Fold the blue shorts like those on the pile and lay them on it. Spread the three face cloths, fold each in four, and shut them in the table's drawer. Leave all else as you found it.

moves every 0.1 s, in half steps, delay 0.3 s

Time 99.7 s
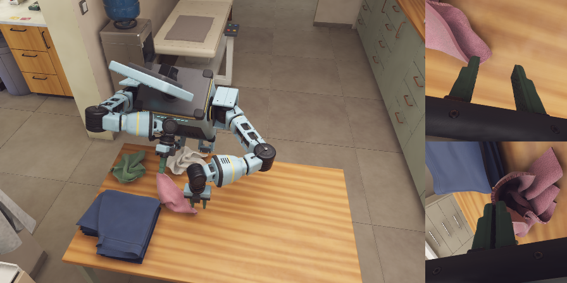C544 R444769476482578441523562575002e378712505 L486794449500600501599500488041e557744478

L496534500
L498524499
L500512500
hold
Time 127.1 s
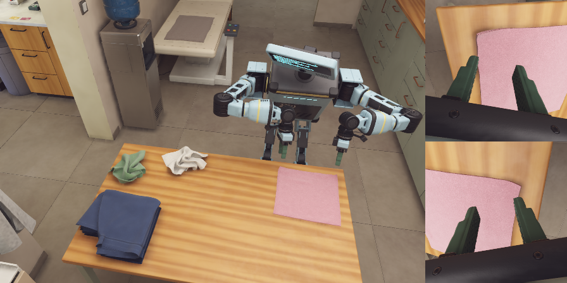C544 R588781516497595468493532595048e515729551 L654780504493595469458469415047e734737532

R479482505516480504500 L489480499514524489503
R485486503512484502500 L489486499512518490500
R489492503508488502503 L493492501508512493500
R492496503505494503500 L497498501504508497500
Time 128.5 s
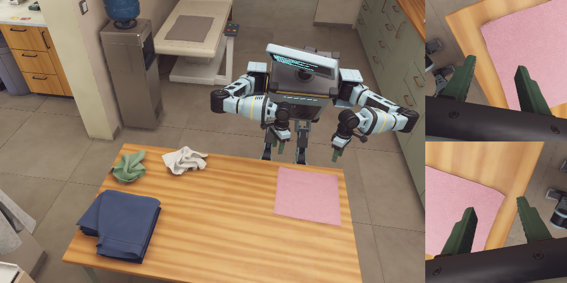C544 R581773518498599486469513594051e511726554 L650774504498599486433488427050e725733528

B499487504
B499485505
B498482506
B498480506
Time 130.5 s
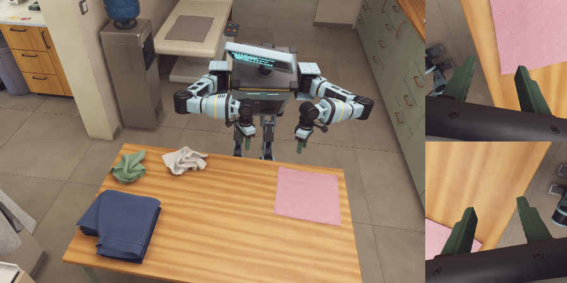C544 R539773524500599486458513590051e467726552 L609774519499599486442488419050e683733550

B497462511
B497463511
B497464511
B497465511
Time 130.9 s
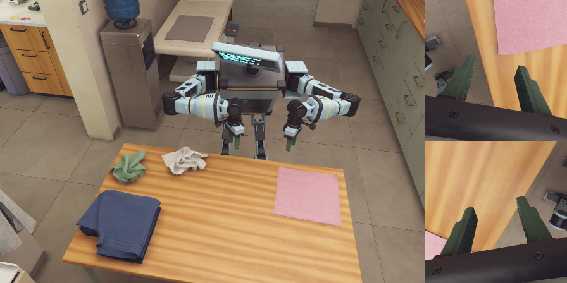C544 R526773525501599486455513588051e453726551 L597774522500599486445488417050e669733557

B497466510
B498467510
B498469510
B498471509
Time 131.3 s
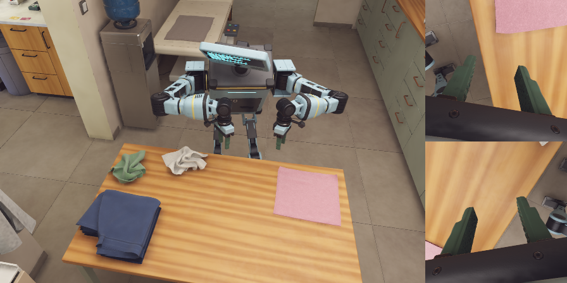C544 R515773526501599486452513587051e440726549 L585774525500599486448488415050e656733562

B497473508
B498475507
B498477507
B498479506
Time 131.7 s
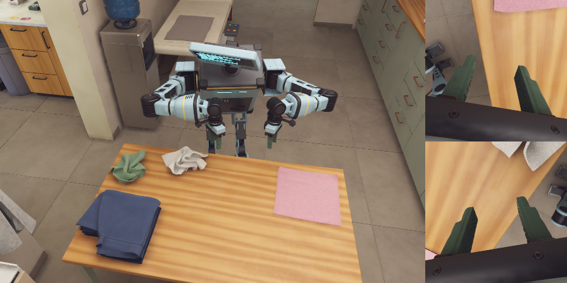C544 R504773526501599486449513585051e429726546 L575774527501599486450488414050e644733566

B498482505
B499485505
B499488504
B499491503
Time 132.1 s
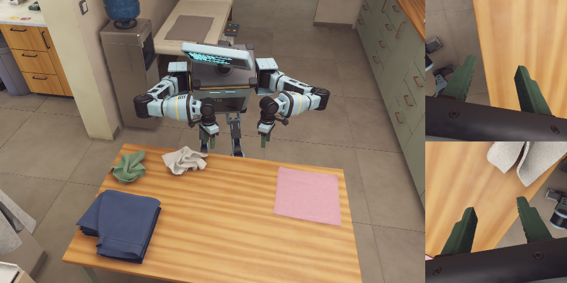C544 R497774526502599486448513584051e421726545 L567774529501599486452488413050e635733569

B500493502
hold
B500499500
hold
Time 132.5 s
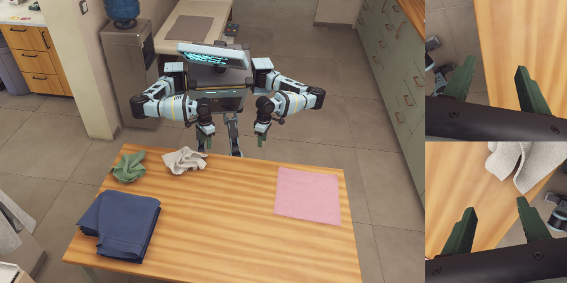C544 R493773526502599486447513584051e416726544 L563774529501599486453488412050e630733571

hold
hold
hold
hold
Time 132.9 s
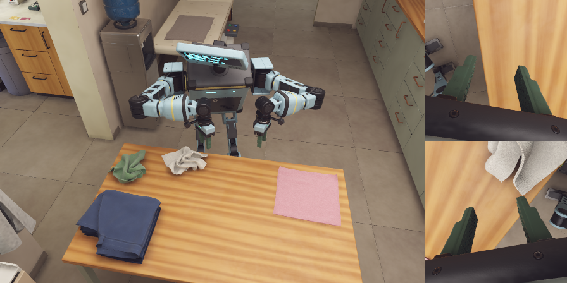C544 R493773526502599486447513584051e416726543 L563774529501599486453488412050e630733571

R487502503500496500500 L487502503500506500500
R472504506502492501500 L470504505503514499500
R456508511504490502500 L452508507504522497500
R443510514504488502500 L440510507504528497500
R441510514504484502500 L436510507503530499500
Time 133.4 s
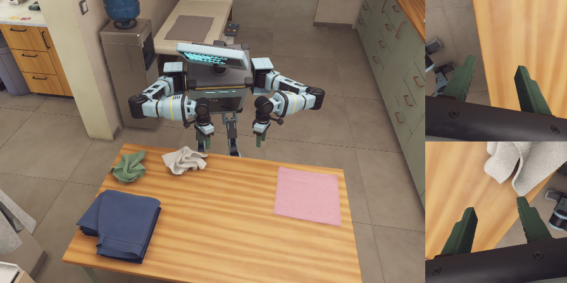C544 R492774526502599486446513583051e414726544 L562774530501599486452488413050e629733570

R441510514504484502500 L436510507503530499500
R441510514504486502500 L437510508505528498500
R441510514504484502500 L436510510505530498500
R441510514505484503500e449506537 L436510510504530497500
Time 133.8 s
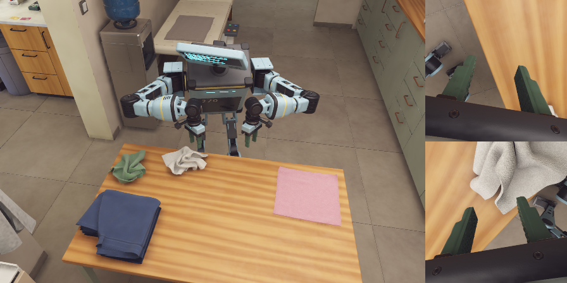C544 R479776529502599489436510577051e404729549 L548776531500599489433491426050e621733563

R441510514505484503500e450506540 L437512508504530497500
R441510514504486502500e453508543 L437510508503530499500
R439510514504486502500 L437510508504530500500
R441510514504484502500 L437508508505530498500e443496480
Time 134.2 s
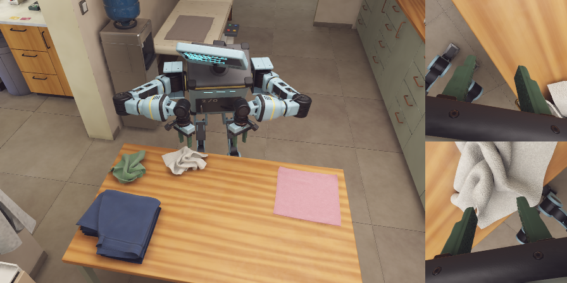C544 R466778532502600493428506569051e393731556 L534778533499600492418495443050e610734556

R441510514504484502500 L437510508504528497500
R441510514505486503500 L437510508503528499500
R441510514505486503500 L436512510503530499500
R441510514504484502500 L437510508504530497500
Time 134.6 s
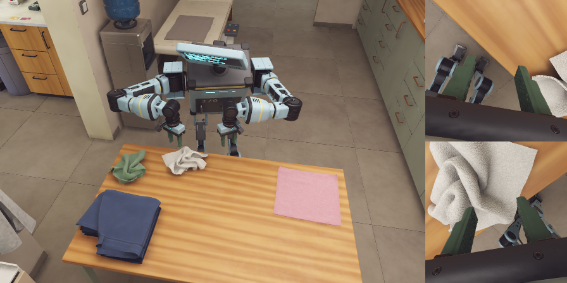C544 R453780535502600495420504560051e382734567 L520780535499600496407498463050e597734551

R442510513504486502500 L440510507504528497500
R452508511504488502500 L449508507503524499500
R467506508502492501500 L466506505502516501500
R485502503 L483502502502508501500
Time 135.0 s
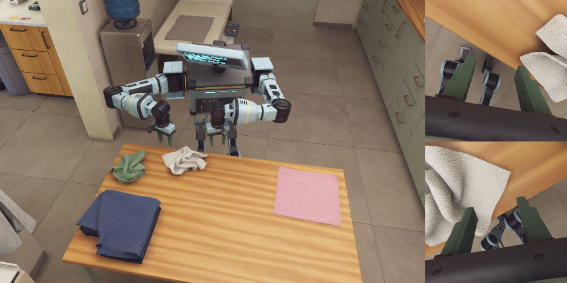C544 R441782538501600498414501551051e374736577 L508782537500600498402499482050e584735548

hold
R500500500
hold
R500502500500500500497 L500502500
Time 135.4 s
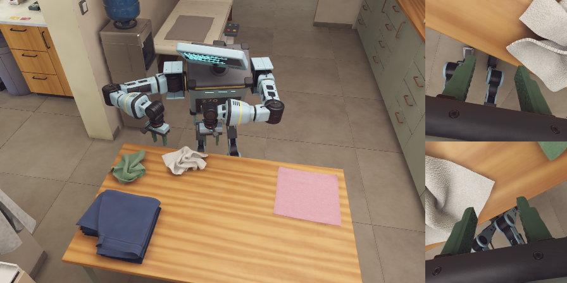C544 R433783540500600500411500546051e371737584 L500784538500600500400500495050e576736547

R502506496500498500500 L495508497
R504514493499498497500 L488514496499498502497
R503524490497498496500 L481522497500496504500
R502530488497498496496 L477530497499496506497
R505532487498498495500 L478534495499496506500
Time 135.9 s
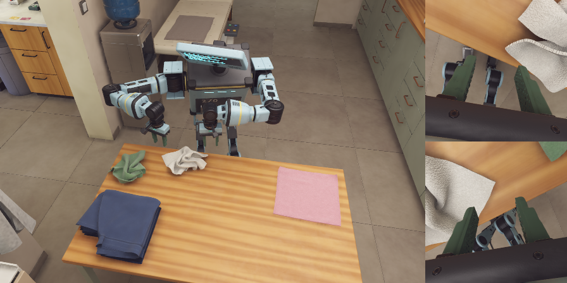C544 R434784539500600500411500545048e371738584 L499785538500600500400500495049e575736547

R506534489498498495500 L480534494499496506500
R505534491497498494500 L484534496499494506500
R501534494497498494497 L488534498500494504497
R502534496 L492536498500496504500
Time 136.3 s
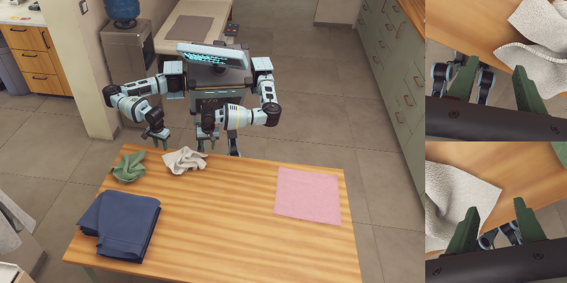C544 R434791537504600498410504544044e371739584 L494791537495600500400495491044e573740547

R501536498498498499500e500500500 L498536499
R501536498e500502500 L501536498499500502500
R500534500 L500536500
R500530500 L500530500
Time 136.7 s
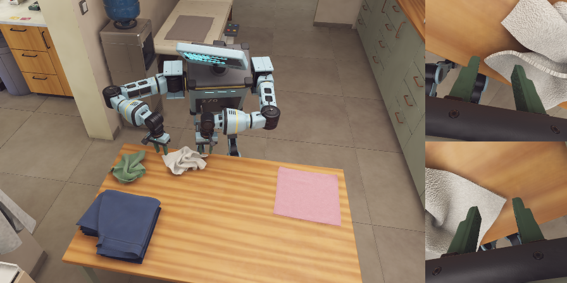C544 R435798536507600497410508543041e370742585 L492798536492600499401492488041e572745547

R500522500 L501522498
R500510500
R500506500 L500506500
hold
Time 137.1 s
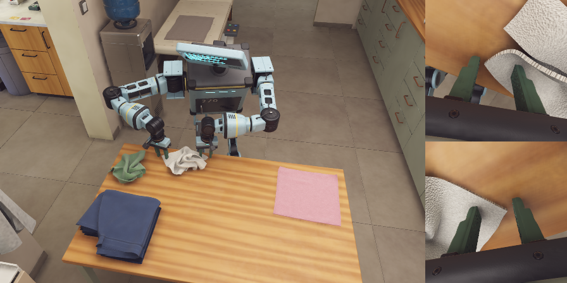C544 R435806536507600496410508542041e370743585 L492806536491600499401491488041e573749547

hold
R503504499501500498496 L497506501500500500496
R503504499501500498491 L496506500500500500491
R505504498 L494504499
R505504498498502499495 L494504499500500500495
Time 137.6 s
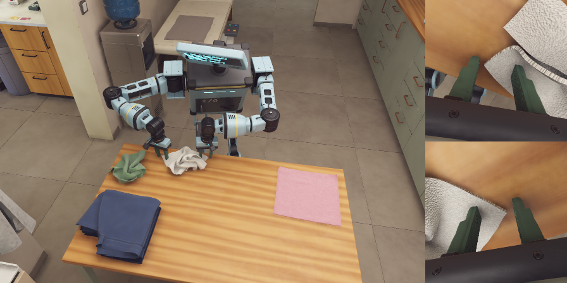C544 R435806536507600496410508542041e371743585 L492806536492600499401491488041e572750547

R506504497 L494504499
R505504498500500500496 L496504500500500500496
R506504497 L496504500
R504504497501500498495 L496504500500500500495
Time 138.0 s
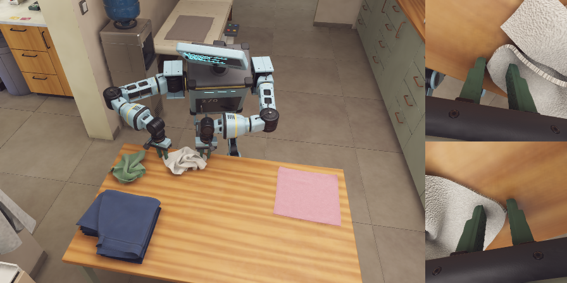C544 R436806535507600496410509542027e371743584 L491806536491600499401491488027e572750547

R504504497 L493504501
R504504497502500501496 L494506499500500500496
R505504498 L494506499
R504504497500500500493 L496506500501500498493
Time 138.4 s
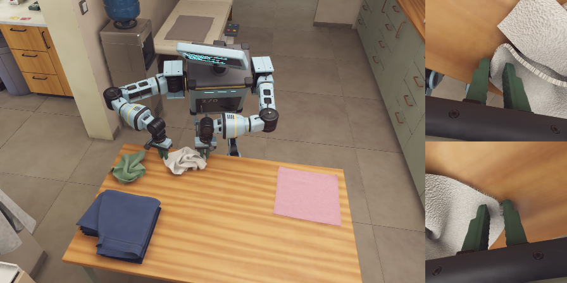C544 R437806535508600496410509542018e371743583 L490806536491600498401491488018e571750548

R506504497500500500493 L494506499501500498493
R505504498 L494506499
R504504497502500501495 L494506499
hold
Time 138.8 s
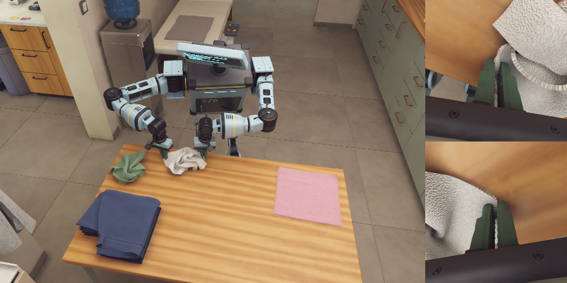C544 R438806534508600496410509542005e372743582 L489806536491600499401491488006e570750548

hold
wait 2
R498494499500508500500 L498494499500494500500
R498480499499514502500 L499480497498486499500
R496462498498522504500 L501464494498480499500
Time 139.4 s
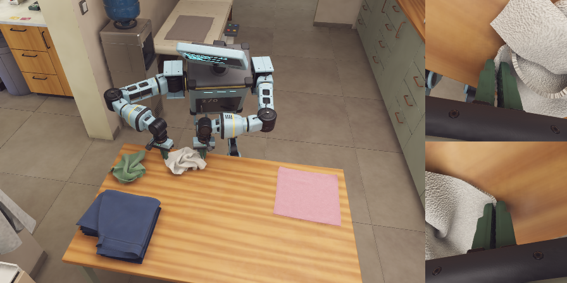C544 R439806534508600496410509542002e372744581 L488806536491600499401491488005e569750548

R496450498496528503500 L502450492496474498500
R496446498496530503500 L504444488496470498500
R496446498499532502500 L506444489496470498500
R498446495499532502500 L506446488496470498500
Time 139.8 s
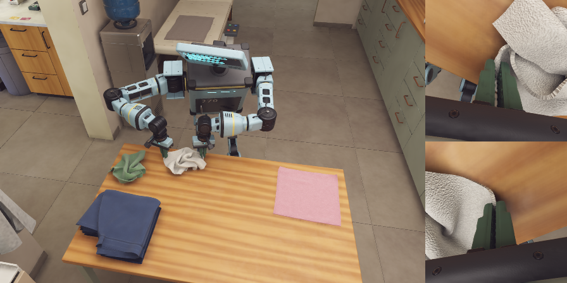C544 R438803534507600496413508548002e372742581 L488803535492600497402492481005e568747547

R498448495498530504500e506476489 L505448487496470498500
R498448495498530504500 L506448485496470498500
R498448495496530503500 L506448485496470498500
R498448495494528499500 L506446483493472501500
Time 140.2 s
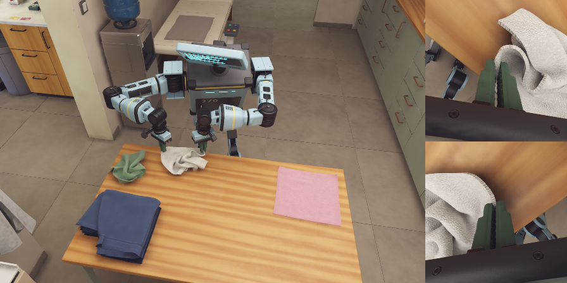C544 R438790533503600492428508569002e372739581 L489790532495600493410492458005e568740547

R500448491490526497500 L505446482491472504500
R501444489488526496500 L506446480489474508500
R503444486487524495500 L505444478487474511500
R502444483485524494500 L506442476486474511500
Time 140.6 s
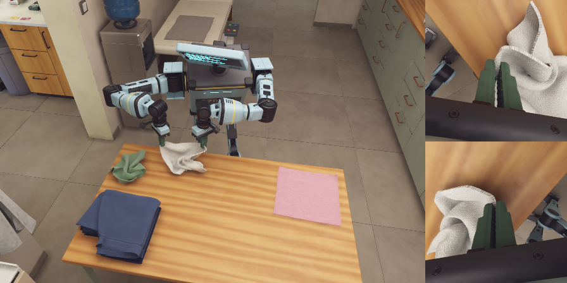C544 R437778532499599488445509583002e373735579 L490778529498599489421491439005e567733547

R503442481485524494500 L506440476486474511500
R504442479485524494500 L508442475488474510500
R503442477485524494500 L509442473488474510500
R505444473483522494500e507474495 L510444472486474511500
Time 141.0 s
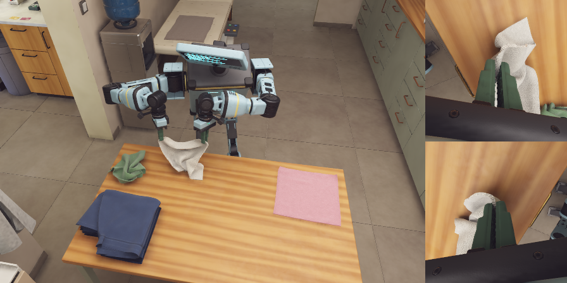C544 R438767529500598480460518590002e374732579 L491767525494598480435481427005e569726548

R505444473483524494500e512472490 L511444470486474511500
R507448474485524494500 L511448470487474511500
R506452471485522494500 L512450468488474510500
R507454470485524494500 L513456466486474509500
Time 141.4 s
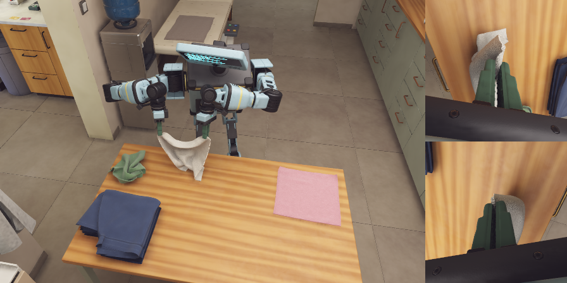C544 R439753523499594467480532593002e376727577 L493753518492594468455468417005e571720550

R507458470486524493500 L515458467486474511500
R507462470485520494500 L517464466486476509500
R509468469486518497500 L518466464487482507500
R516472465488512498500 L522470462488490505500
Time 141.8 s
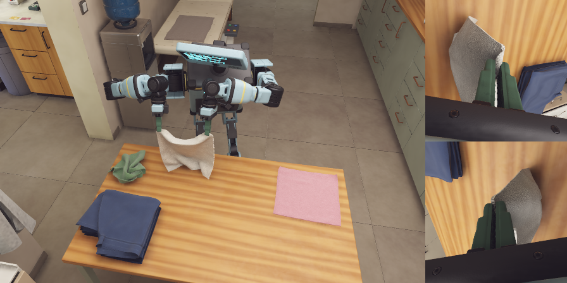C544 R440743518497591458496542591002e379723573 L496743512492591459472458413005e572714551

R522472462487504500500 L529472457489498503500
R529472457488500501500 L534474452489500503500
R536474453488500501500 L539474450488500501500
R540476449487502503500e538478470 L545476449488502501500
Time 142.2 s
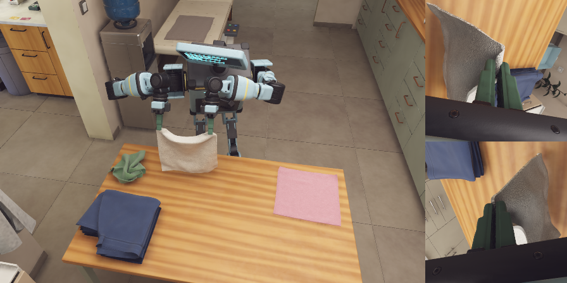C544 R442734510493586449511552585002e383720569 L500734503494585448489448415005e574711552

R544478446487502503500 L545478447488502501500
R545482447488500501500 L548482446490500502500
R545486447488500501500 L546484445490500502500
R543490448488502501500 L545490444488502501500
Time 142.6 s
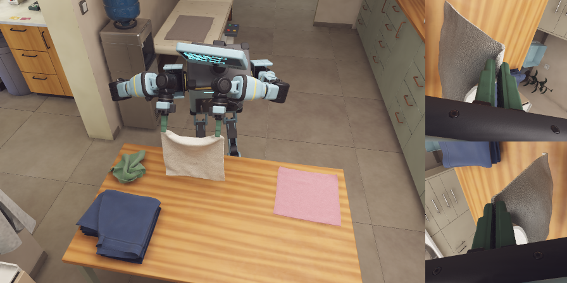C544 R450729500492581442511559580002e391716563 L509729492492581441489441420005e579710553

R542494450490502502500 L544494446488502501500
R542496450490500502500 L543496448490500502500
R539498450490500502500 L539498450492500503500
R536500451493500501500 L539500450493500501500
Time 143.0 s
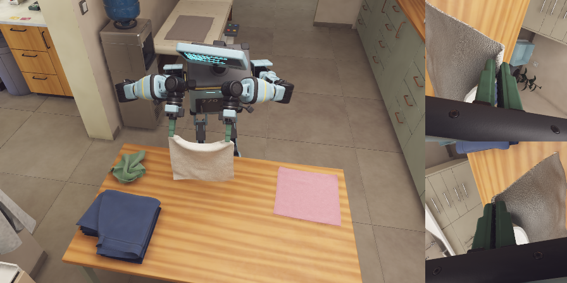C544 R459725488490576436511565575002e401713555 L519725480491576435489435425005e584711553

R538502452493502501500 L540500449493502501500
R539502450491502500500 L540500449493502501500
R539502450491500500500 L542502450493500501500
R539504450493500501500 L540504449493500501500
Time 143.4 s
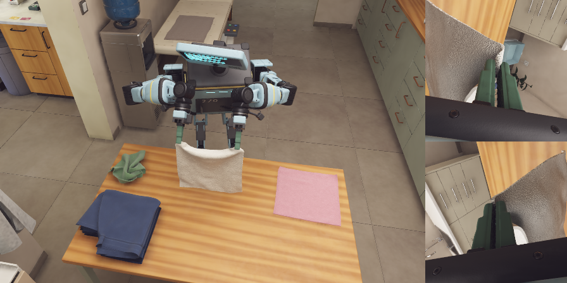C544 R468725477489572431510569571002e411712550 L528725468490572431490430429005e587714553

R538506452493502501500 L540506449492502503500
R539508450492502503500 L540508449492502503500
R540510449490500502500 L541510447493500501500
R540512449491500500500 L538512448493500501500
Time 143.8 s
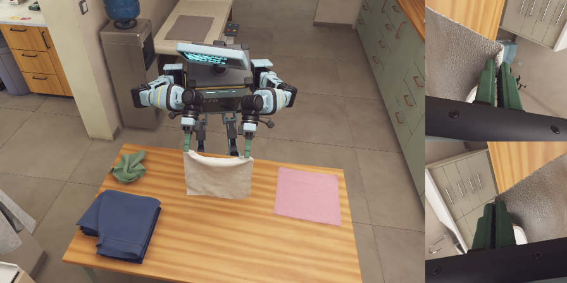C544 R477726466489568428511573567002e421712545 L537725457489568427490427433005e588716552

R538514452493500501500 L536512451493502501500
R531512462495500502500 L532512460
R523510473496502500500 L522510471496500500500
R509504487 L510504485
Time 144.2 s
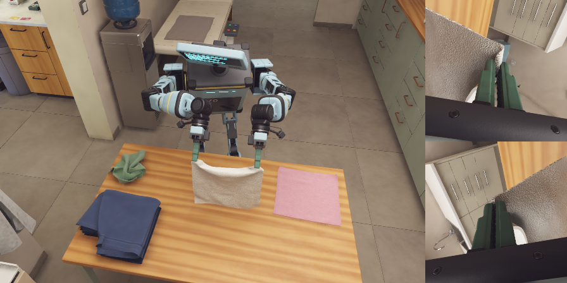C544 R485727456487565425510576564002e434714542 L545727447488564425490424436005e586719551

R502500496497500501500
hold
L500500500
R500500500
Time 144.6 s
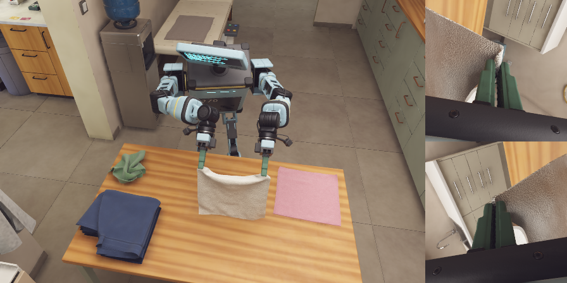C544 R491730448486562423511578561002e442716540 L551730438487562422490421439005e582720550

hold
hold
hold
hold
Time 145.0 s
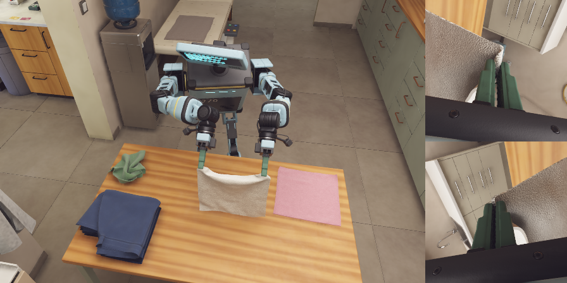C544 R491730448486562422510579561002e442716540 L551730438487562422490421439005e582720550

hold
hold
hold
hold
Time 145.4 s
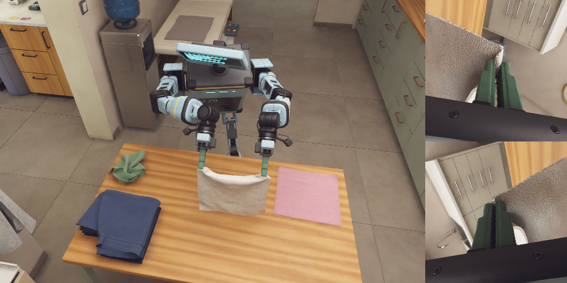C544 R491730448486562422510579561002e442716540 L551730438487562422490421439005e582720550

hold
R500512500 L500510500
R499524502503500499500 L502524501502500501500
R500538504 L505538503504500500500
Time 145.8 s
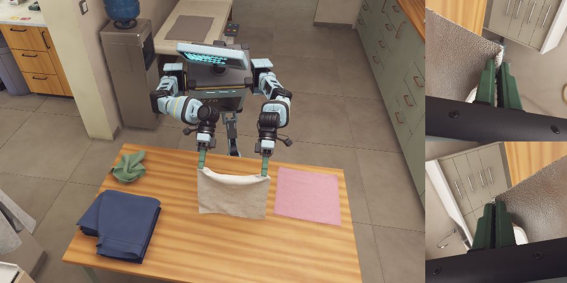C544 R491730448486562422510579561002e442716540 L551730438487562422490421439005e582720550

R501546507503500499500 L505548507505500498500
R501550512503500499500 L505552512
R502548517503500499500 L506548514
R504546522 L506546519
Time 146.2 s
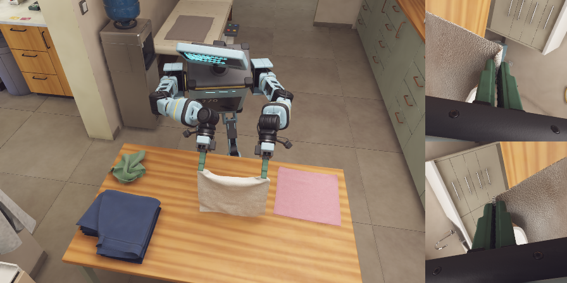C544 R491735449487563423510578562002e441718540 L551735439487563423490422438005e584723550

R505544525e482508500 L505544525
R504544527e482510500 L505544530
R505540530 L505542530502500501500
R504542531503500499500 L505542530
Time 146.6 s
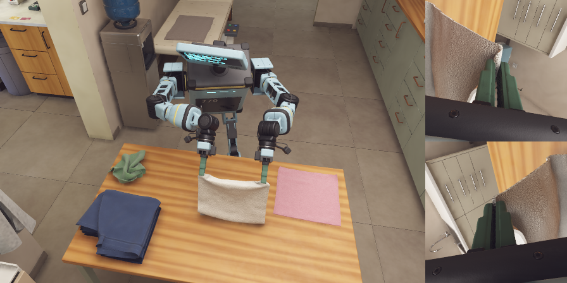C544 R491745453487564424511577563002e437722539 L552745442487564424489423437005e593729551

R504542531504500500500 L506542532504500500500
R506540532504500500500 L506540532505500498500
R507538535504500500500 L506540532505500498500
R505538534504502500500 L507540535504500500500
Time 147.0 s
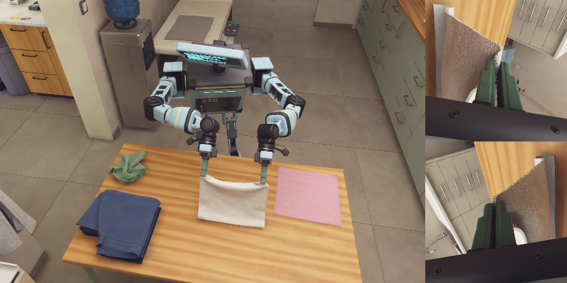C544 R492754458487564425511577563002e433725539 L553754448487564424490423437005e602734553

R504540536504500500500 L507538535504500500500
R506538537505500498500 L508538536505500498500
R508536538505500498500 L506538537505500498500
R507536539504500500500 L505536539505500498500
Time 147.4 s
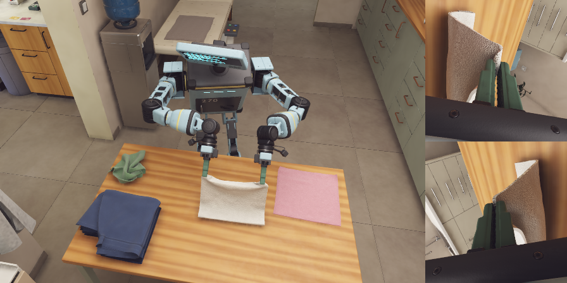C544 R493763466487567427511574566002e430729539 L555763455488567427489426434005e609738556

R507536539504500500500 L507536539505500498500
R507534539505502498500 L507532539504500500500
R507532539505502498500 L508532538504500500500
R507530539504500500500 L508532538505500498500
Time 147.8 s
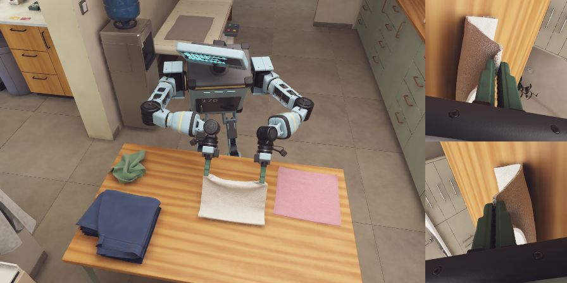C544 R495772475488570429511572569002e428732539 L556772465488570429488428431005e615741559

R507532539504500500500 L506532541505500498500
R506532541507500499500 L507532542504500500500
R507530542 L507532542504500500500
R508530545504500500500 L509530543505500498500e524502519
